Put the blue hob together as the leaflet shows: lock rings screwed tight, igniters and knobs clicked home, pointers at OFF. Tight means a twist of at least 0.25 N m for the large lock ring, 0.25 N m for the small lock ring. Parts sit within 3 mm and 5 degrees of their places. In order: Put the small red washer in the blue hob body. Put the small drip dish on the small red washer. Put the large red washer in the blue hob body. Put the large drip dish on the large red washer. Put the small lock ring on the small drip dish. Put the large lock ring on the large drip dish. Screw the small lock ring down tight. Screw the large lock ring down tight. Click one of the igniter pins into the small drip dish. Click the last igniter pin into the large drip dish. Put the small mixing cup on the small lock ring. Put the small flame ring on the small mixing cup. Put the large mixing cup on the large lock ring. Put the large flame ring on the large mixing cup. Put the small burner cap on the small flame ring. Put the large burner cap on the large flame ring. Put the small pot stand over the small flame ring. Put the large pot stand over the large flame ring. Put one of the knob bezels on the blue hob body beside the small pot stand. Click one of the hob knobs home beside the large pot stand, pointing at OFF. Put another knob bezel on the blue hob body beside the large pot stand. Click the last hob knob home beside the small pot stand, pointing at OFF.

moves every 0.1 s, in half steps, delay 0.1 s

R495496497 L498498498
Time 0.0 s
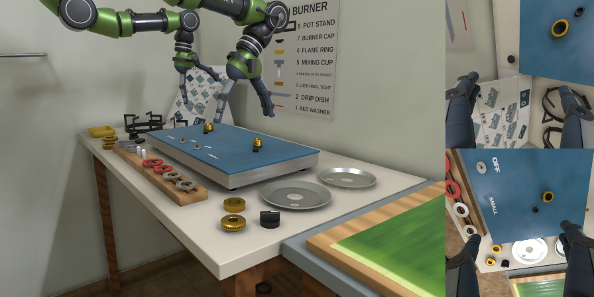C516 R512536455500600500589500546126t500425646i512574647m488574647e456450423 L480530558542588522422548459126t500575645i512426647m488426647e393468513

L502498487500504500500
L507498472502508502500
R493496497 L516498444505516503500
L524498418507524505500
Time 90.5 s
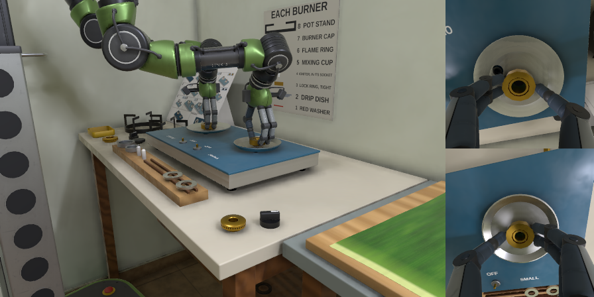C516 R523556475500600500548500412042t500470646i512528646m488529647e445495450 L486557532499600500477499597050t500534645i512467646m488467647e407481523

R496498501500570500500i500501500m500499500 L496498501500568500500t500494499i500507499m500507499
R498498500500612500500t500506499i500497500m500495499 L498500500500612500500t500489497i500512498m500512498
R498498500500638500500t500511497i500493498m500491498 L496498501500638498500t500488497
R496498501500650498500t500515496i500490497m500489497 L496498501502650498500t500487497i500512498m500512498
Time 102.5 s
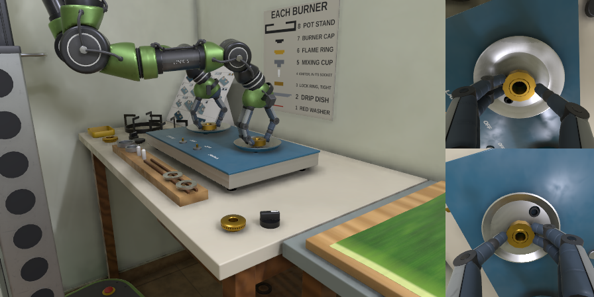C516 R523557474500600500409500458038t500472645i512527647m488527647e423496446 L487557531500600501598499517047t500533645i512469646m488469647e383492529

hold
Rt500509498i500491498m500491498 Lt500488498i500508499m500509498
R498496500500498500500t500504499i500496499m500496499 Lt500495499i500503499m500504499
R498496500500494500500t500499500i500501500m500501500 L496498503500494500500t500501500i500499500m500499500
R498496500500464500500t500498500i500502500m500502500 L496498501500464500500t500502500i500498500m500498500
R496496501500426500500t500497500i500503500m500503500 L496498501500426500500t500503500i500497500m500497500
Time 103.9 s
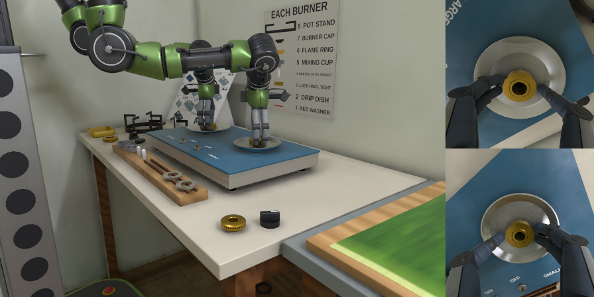C516 R523557474501600499515499401049t500467645i512533647m488532647e439496449 L486557531500600499511501599057t500538645i512464646m488463647e400485524

Rt500504500i500495500m500495500 L496496503502458502500t500495500i500505500m500505500
Rt500505500i500495500m500500501 L496496503500486500500t500495500i500501500m500501500
R496496499500522500500t500501500i500494500m500501500 L496496501500522500500t500497499i500503499m500503499
R498498500500570500500t500503499i500497499m500497499 L498498500498570500500t500493498i500508498m500507498
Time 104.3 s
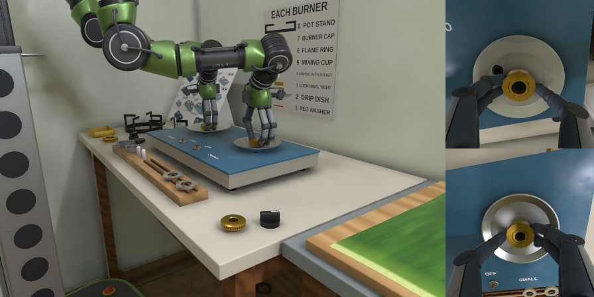C516 R523557475500600500549500413041t500470646i512528647m488529647e445495450 L486557532500600501475499597049t500533646i512467647m488466647e407481523

R498498500500612500500t500508498i500494498m500492498 L498498500500612500500t500489497i500512497m500512497
R498498500500638500500t500513496i500491497m500490498 L496496501500638500500t500487497i500512497
R498496500500650500500t500510497i500493498m500493498 L496496501502650498500m500511498
R498496500500654498500t500510497i500493498m500493498 L496496501502652498500i500511498
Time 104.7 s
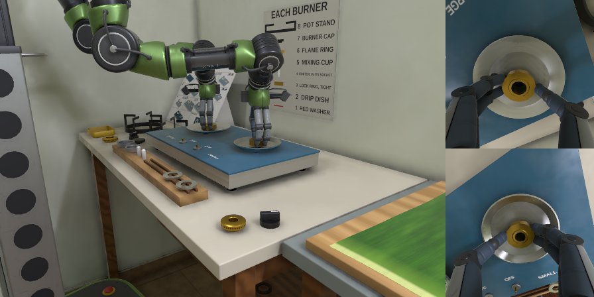C516 R523557475500600499506500400039t500471645i512526647m488528646e438496449 L487557532499600500520500598047t500532645i512469646m488468646e398486524

R498496498502652498500t500511497i500491498m500492498 L496496501502650498500
R498496500501646496500t500513497i500490498m500491498 L496496501502646498500
R498496500501628496500t500508498i500494499m500494499 L498496500499628496500t500491498i500507499m500507499
R498496502501586496500t500502500i500499500m500499500 L498496502499586496500t500498500i500501500m500501500
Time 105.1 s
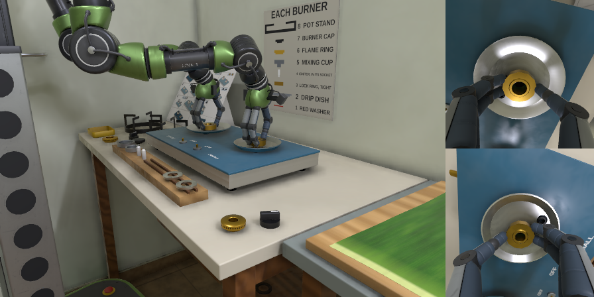C516 R523557474498600499432498427038t500472645i512526647m488528646e426496448 L487557531499600500585501553047t500533645i512470646m488468646e386491527

R498496502501534496500t500499500i500501500m500501500 L498496502499532496500t500501500i500498500m500498500
R498496502499470496500t500498500i500503500m500503500 L498496500500470498500t500502500i500497500m500497500
R498498500500418498500t500497500i500503500m500503500 L498498500500418500500t500503500i500496500m500496500
R498498500500382500500t500497500i500503500m500503500 L498500500500382500500
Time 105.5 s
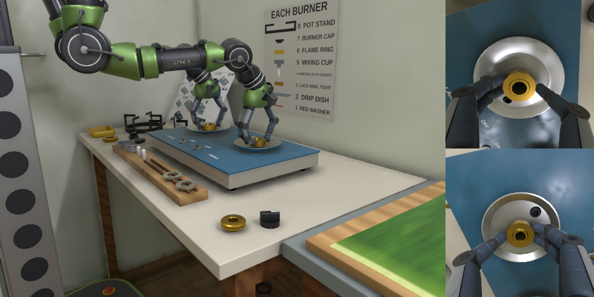C516 R523557474500600500413500450042t500470645i512528647m488530647e424496447 L486557532500600501597499526051t500535645i512467647m488466646e383492528

R498498502502360500500 L500498500500362498500m500498500
R498498502504350499500 L500498502502352498500t500501500
R500496502504346497500i500502500 L500496502504346497500i500498500
R500494502504344499500 L500496502504344499500
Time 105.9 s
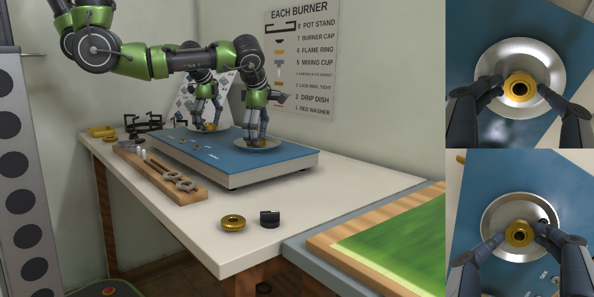C516 R523557474499600499463499407048t500467645i512531647m488532647e431496448 L486557532499600499560501580056t500537645i512465647m488464646e391489526

R498494502504350499500t500503500i500496500m500497500 L498496502504350499500t500497500i500504500m500503500
R498494502502388502500t500505500i500494500m500495500 L496494503504388499500t500495500i500505500m500505500
R496496503502434502500m500495500 Li500505500m500505500
Rt500501500i500494500m500495500 Lt500495500i500505500m500505500
